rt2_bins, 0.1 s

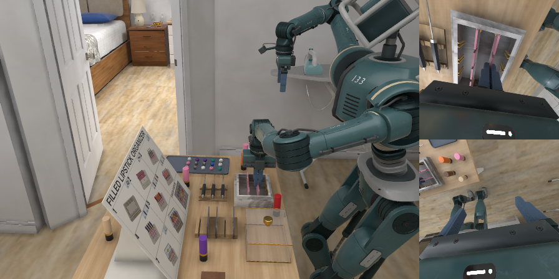R 307 -281 305, 0 0 -100, 0 -100 0, 110. L 399 53 49, 0 0 -100, -100 -4 0, 2. Base. Camera 462 1108 736, 9 -89 -44, -100 -9 -1

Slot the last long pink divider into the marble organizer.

0 128 128 128 128 128 128 0 128 128 127 128 128 128 255 128 128 128
